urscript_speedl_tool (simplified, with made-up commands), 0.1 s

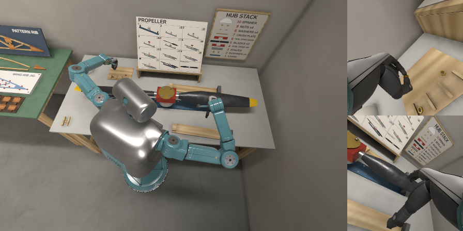R 268 906 549, 0 100 0, 31 0 95, 96, tips 15 -22 118, 21 115 118, 4 117 120. L -478 1128 1092, 0 100 1, -12 1 -99, 2, tips 18 -34 106, 18 -58 108, 7 -45 63. Base. Camera 1199, 4 88 47, 100 -4 0

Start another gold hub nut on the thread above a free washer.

right: speedl(in_tool([0.000, 0.000, 0.000, 0.00, 0.00, 0.00]), a=5)
right: rq_move(0)
right: set_thumb([0.000, 0.000, 0.000])
right: set_index([0.000, 0.000, 0.000])
right: set_middle([0.000, 0.000, 0.000])
left: speedl(in_tool([0.169, 0.015, -0.154, -0.03, 0.00, -0.15]), a=5)
left: rq_move(254)
left: set_thumb([0.000, 0.000, 0.000])
left: set_index([0.000, 0.000, 0.000])
left: set_middle([0.000, 0.000, 0.000])
set_base([0.000, 0.000, 0.00])
